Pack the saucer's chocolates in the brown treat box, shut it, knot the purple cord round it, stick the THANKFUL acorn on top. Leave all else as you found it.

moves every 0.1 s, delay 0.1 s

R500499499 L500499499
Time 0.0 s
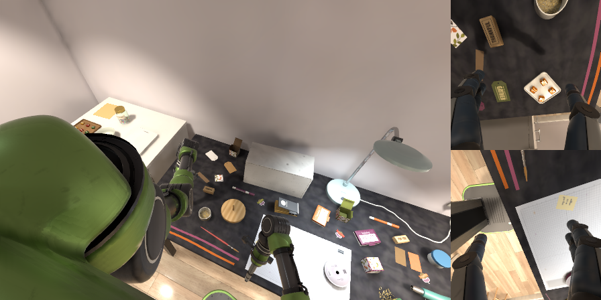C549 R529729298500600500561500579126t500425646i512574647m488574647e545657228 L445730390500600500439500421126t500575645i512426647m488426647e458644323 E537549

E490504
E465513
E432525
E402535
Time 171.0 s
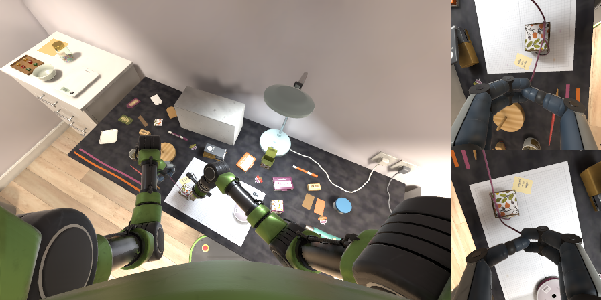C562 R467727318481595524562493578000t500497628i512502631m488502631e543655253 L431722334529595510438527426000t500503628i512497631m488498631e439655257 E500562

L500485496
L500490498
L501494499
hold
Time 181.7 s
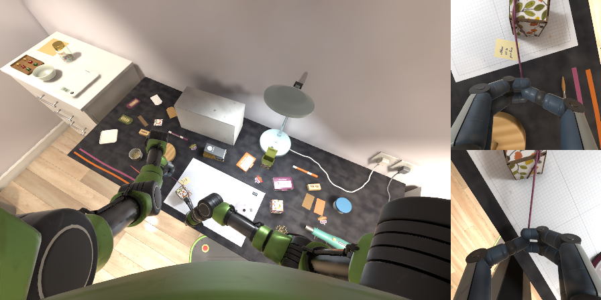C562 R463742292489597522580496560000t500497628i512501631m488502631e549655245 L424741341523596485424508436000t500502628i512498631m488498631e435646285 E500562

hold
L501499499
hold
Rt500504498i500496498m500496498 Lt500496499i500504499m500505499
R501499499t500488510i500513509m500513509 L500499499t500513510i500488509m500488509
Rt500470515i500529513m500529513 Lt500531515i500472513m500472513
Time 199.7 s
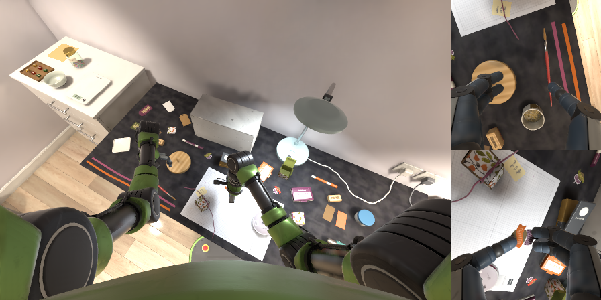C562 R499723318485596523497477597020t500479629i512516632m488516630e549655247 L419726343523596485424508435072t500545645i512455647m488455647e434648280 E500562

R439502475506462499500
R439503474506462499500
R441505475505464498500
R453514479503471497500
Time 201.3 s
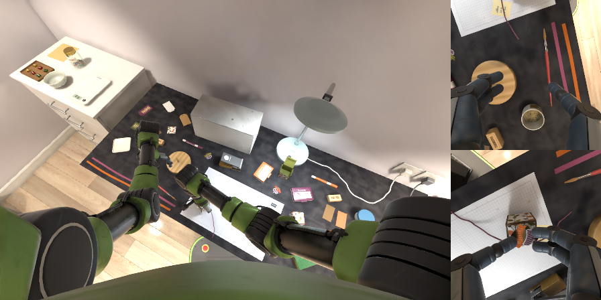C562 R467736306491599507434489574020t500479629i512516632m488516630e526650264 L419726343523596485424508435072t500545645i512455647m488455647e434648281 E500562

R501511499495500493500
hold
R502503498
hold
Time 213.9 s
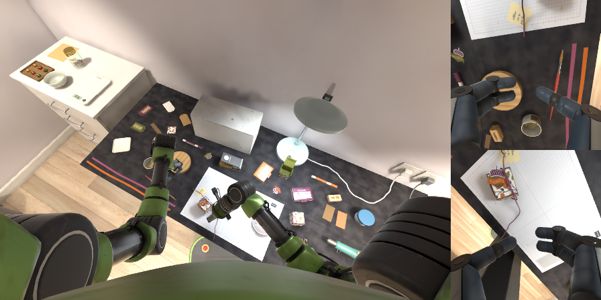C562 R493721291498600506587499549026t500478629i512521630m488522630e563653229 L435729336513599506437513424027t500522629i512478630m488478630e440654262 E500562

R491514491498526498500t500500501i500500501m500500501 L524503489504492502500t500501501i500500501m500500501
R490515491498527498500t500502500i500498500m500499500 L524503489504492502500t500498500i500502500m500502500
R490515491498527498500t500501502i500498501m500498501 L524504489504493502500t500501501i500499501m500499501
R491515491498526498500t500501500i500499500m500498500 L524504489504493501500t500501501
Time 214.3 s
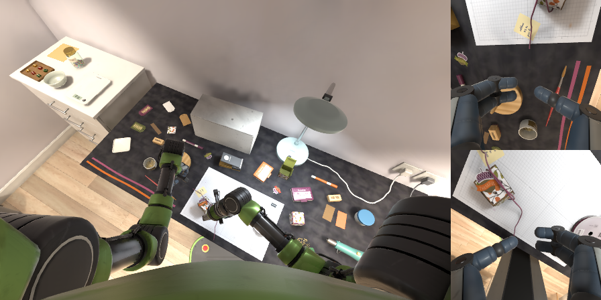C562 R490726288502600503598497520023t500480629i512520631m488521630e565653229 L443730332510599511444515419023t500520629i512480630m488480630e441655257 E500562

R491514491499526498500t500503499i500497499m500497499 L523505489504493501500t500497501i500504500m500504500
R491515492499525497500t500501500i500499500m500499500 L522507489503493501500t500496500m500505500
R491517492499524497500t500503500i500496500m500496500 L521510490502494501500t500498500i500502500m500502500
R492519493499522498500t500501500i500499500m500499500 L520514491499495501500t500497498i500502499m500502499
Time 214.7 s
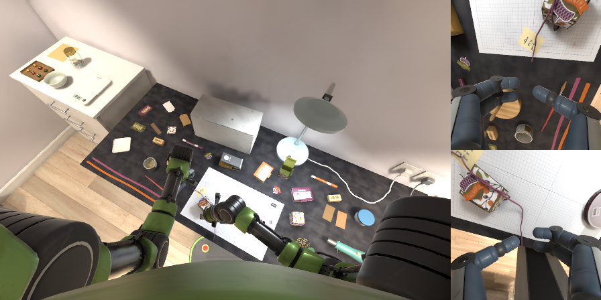C562 R487731285506600500599494491019t500482629i512518630m488518630e566653231 L451732329507598516450517415018t500518629i512483630m488483630e442655252 E500562

R493522493500519498500t500502500i500497500m500497500 L518519491496497501500t500498500i500502500m500502500
R495528495500514499500i500499500m500499500 L516525492493498501500t500497499i500502499m500503499
R497532497500508499500i500498500 L514527493492499501500t500494497i500504498m500505498
R499526498t500502500m500499500 L509521495t500501501i500499501m500500501
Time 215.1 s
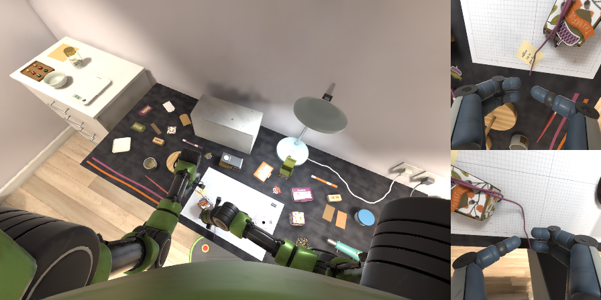C562 R485739284508600498595492471015t500484629i512516630m488516630e565654235 L457739326505599512453512413013t500515628i512485630m488485630e443655255 E500562

Rt500500501 Lt500502501i500500501m500499501
Lt500503502
Rt500499500 Lt500501501
hold
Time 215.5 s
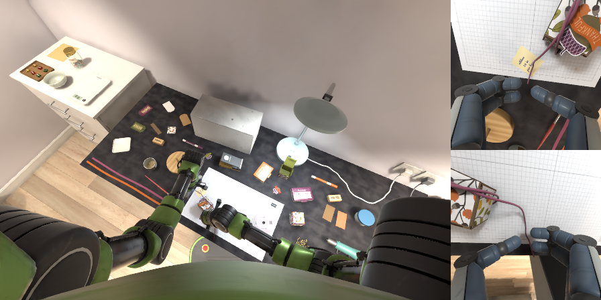C562 R484745283508600497595491469013t500484630i512515630m488515630e563654236 L458743325504600508453509412013t500516629i512485630m488486630e444654258 E500562

hold
hold
hold
L500500500
hold
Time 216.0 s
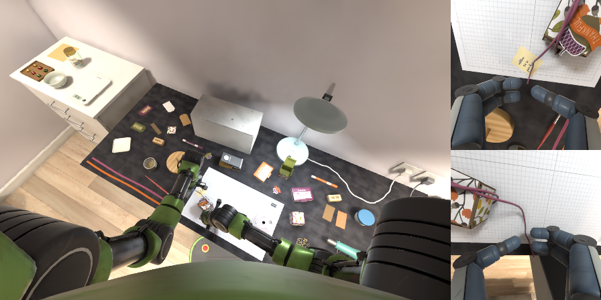C562 R485745283508600497595491469014t500484629i512515630m488515630e563654236 L458743325504600508453509412014t500516629i512485630m488485630e444654259 E500562

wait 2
R501511499500502500500 L499508498500505500500
R502521499 L499516497500509500500
R501527499500502500500 L499522496500511500500
R501525499t500504500i500496500m500496500 L500522496500510500500
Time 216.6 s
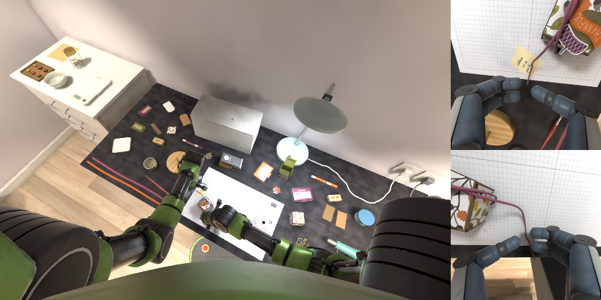C562 R485747283508600497594491468014t500484629i512515630m488515630e562654237 L458745325505600508450509414014t500516629i512485630m488485630e444654260 E500562

R499517499501501500500t500505500i500495500 L500520497
R498508499m500495500 L500517497t500496500i500504500m500504500
R497503500t500504500i500495500m500495500 L499511498t500495500m500505500
R498502500t500504501i500495500m500495500 L498506497t500495500i500505500
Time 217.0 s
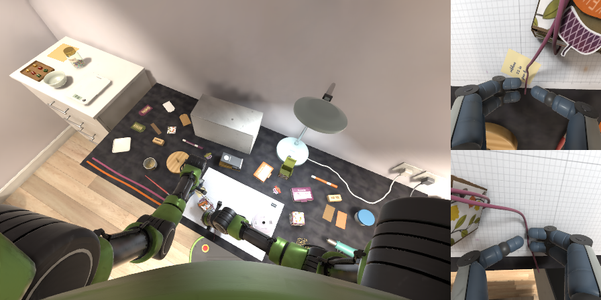C562 R484754283508600498594492467005t500489628i512511630m488511630e560655238 L458753324505600507443509419012t500516629i512486630m488486630e445654262 E500562

R498502500i500495500m500495500 L498502497t500496500i500505500m500505500
R498501500t500503501i500495500m500495500 L498502496t500496501i500505500m500505500
R498502500t500503501i500495500m500495500 L498501497t500497501i500505500m500505500
R498501500t500503501i500495500m500495500 L498501497t500497501i500505500m500505500
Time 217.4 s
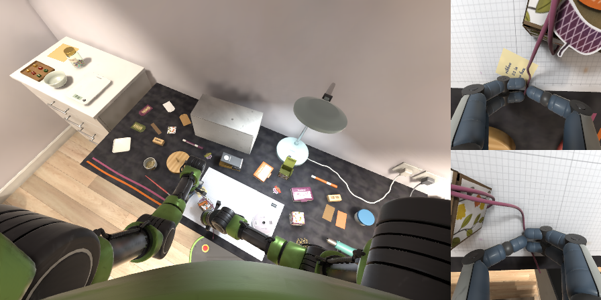C562 R483754284508600498594492467000t500494628i512505630m488506630e559655239 L457754324505600507442509419000t500509628i512492630m488492631e445654262 E500562

R498501500t500503501 L498501497t500497501i500505500m500505500
R497502500t500504501 L498501496t500497501i500505500m500505500
Rt500503499i500496498m500496498 L498501496t500497501
Rt500506496i500493496m500493496 L497501496t500496501
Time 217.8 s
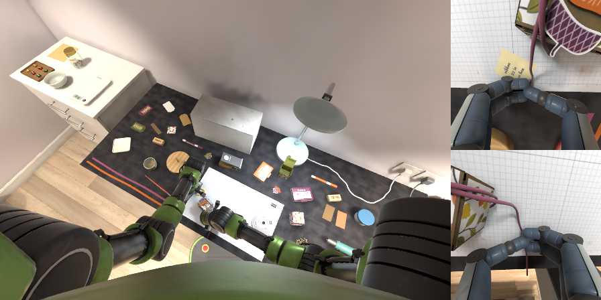C562 R482754285508600498594492467000t500496629i512504632m488504632e558655240 L457754323505600507442509419000t500505628i512496631m488496631e445654261 E500562

Rt500508493i500490494m500490494 Lt500499499i500503498m500503498
Rt500508494 Lt500496497i500506497m500506497
Lt500492494i500509495m500509494
Rm500492496 Li500509495
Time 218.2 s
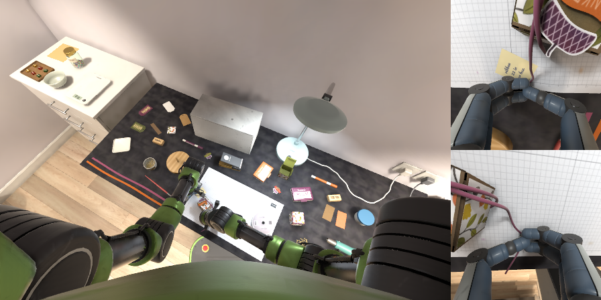C562 R482754284508600498594492467000t500497628i512502630m488503630e558655240 L456754323505600507442509419000t500504629i512497631m488497631e444654260 E500562

Lm500508495
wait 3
R501494499500499500500 L500496498
R502487499500497501500 L500491498
R505483498501490502500 L499487499499501500500
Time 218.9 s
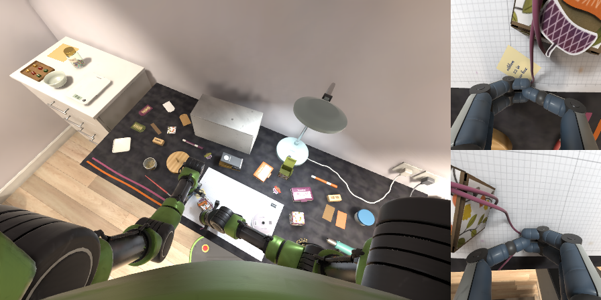C562 R482754284508600498594492467000t500497628i512502630m488502630e558655240 L456754322505600507443509419000t500503628i512498631m488499631e444654260 E500562

R509483496502482504500 L499485501497503499500
R514487495503473505500 L498486503495505499500
R517489495505467506500 L498487505494506498500
R517490495506464507500 L497488506493507497500
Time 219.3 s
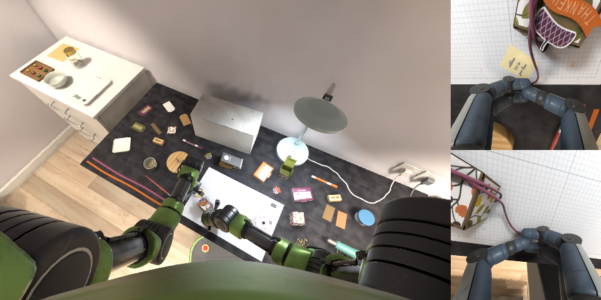C562 R484748284505600500598495483000t500497628i512502631m488502631e563654236 L456750322506600504440507420000t500503628i512498631m488499631e444654259 E500562

R517491495507462507500 L496489507492508496500
R517491495508462506500 L496489507491509496500
R517491495508462505500 L496489507492509496500
R517491494509462504500 L497489507492509496500
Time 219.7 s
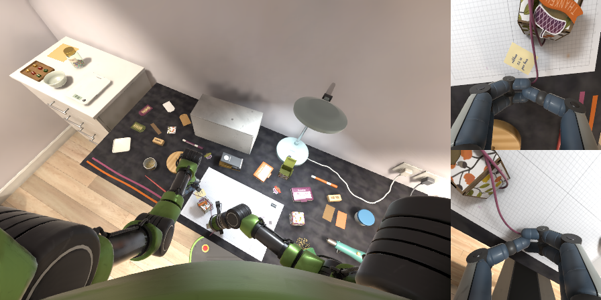C562 R490745282496600508597502525000t500497628i512502631m488502631e567653230 L455746325510599495434503425000t500503628i512498631m488499631e445653264 E500562

R516491495509464503500 L497490506493508496500
R512494496507475502500 L498493504494506497500
R506496498504486501500
L499499500499501500500
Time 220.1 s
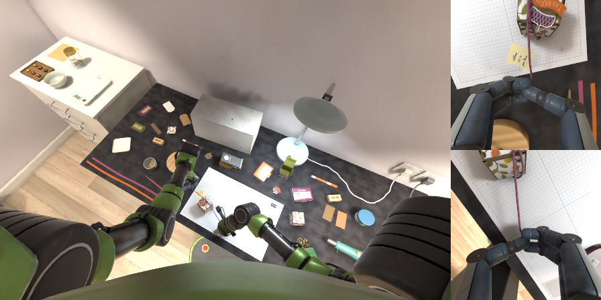C562 R495742281487598515579501561000t500497628i512502631m488502631e568652225 L454743327513598485427500432000t500503628i512498631m488499631e445652270 E500562

R500500499
hold
hold
hold
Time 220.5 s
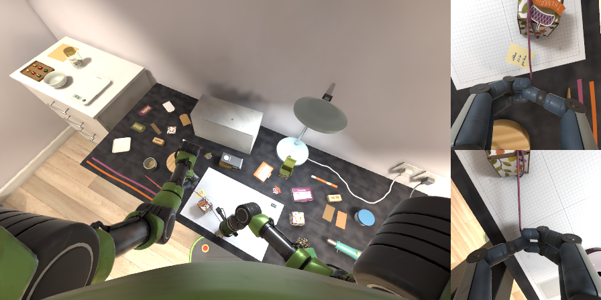C562 R496742281486598515576501564000t500497628i512502631m488502631e568652224 L454742327513598484426499432000t500503628i512498631m488499631e445652270 E500562

L500499500
L499499501
R501500498 L497499503
R501500498501501500500 L496499504500500499500
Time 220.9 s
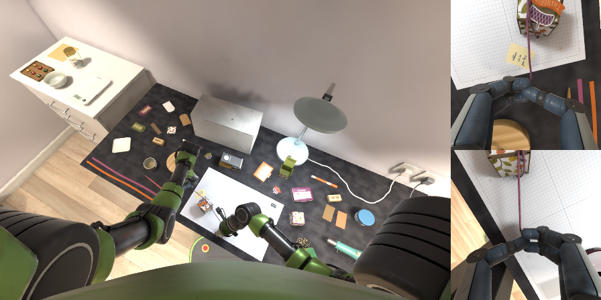C562 R496742281487598515577500564000t500497628i512502631m488502631e568652224 L453742327513598484426499432000t500503628i512498631m488499631e445652270 E500562

L495500504
R500499498 L495500504
R500499498 L495500504
R501499497 L496499505
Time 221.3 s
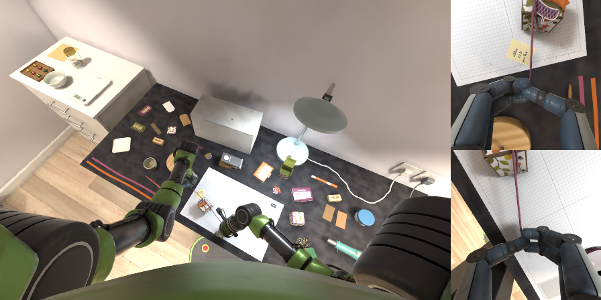C562 R496742280487598516577500564000t500497628i512502631m488502631e569651224 L452742328514598484427500432000t500503628i512498631m488499631e445651272 E500562

R502500497 L496499504
R502500497 L496499504
R502500497 L496499503
R500500499 L501499499
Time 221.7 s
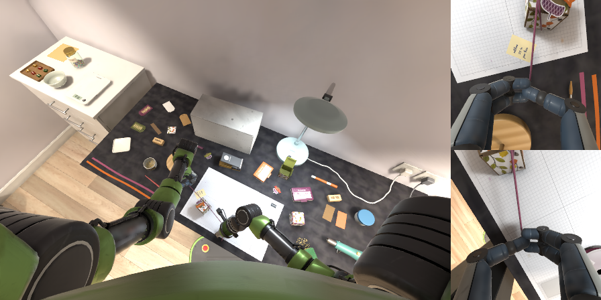C562 R496742280487598516577500564000t500497628i512502631m488502631e569651224 L451742330514598484426500432000t500503628i512498631m488499631e445651273 E500562

hold
hold
hold
hold
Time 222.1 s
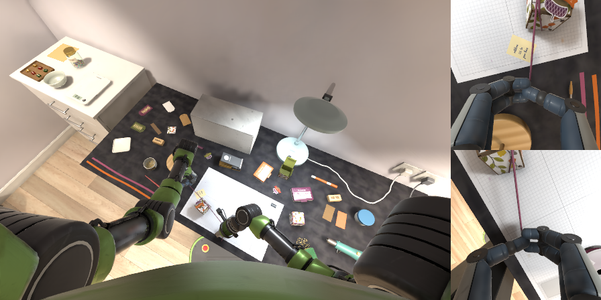C562 R496742280487598516577500564000t500497628i512502631m488502631e569651224 L451742330514598484426500432000t500503628i512498631m488499631e445651273 E500562

hold
hold
hold
R497500498 L498499496501500500500
R495499496 L496499492
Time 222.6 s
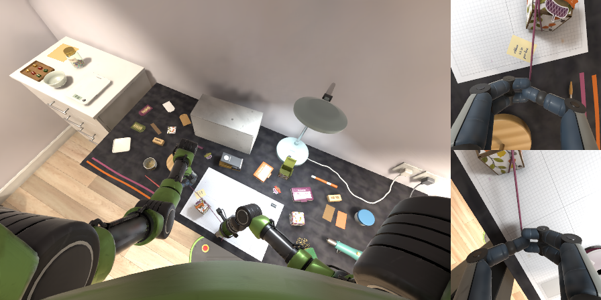C562 R496742280487598516577500564000t500497628i512502631m488502631e569651224 L451742330514598484426500432000t500503628i512498631m488499631e445651273 E500562

R493499495 L494499489
R492499495 L494499489
R491499495 L494499489500499500500
R491499495 L494499490
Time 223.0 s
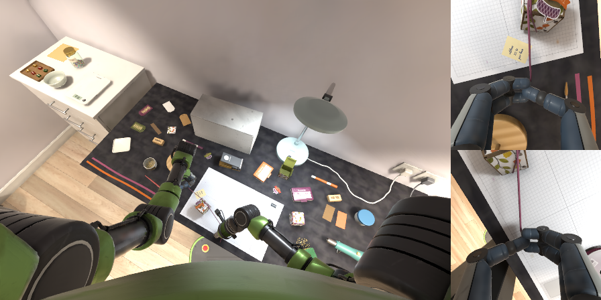C562 R494742279487598516577500564000t500497628i512502631m488502631e570651225 L450742327514598485426500432000t500503628i512498631m488499631e444652269 E500562

R492499495 L496500492
R493500495500499500500
R495500496
hold
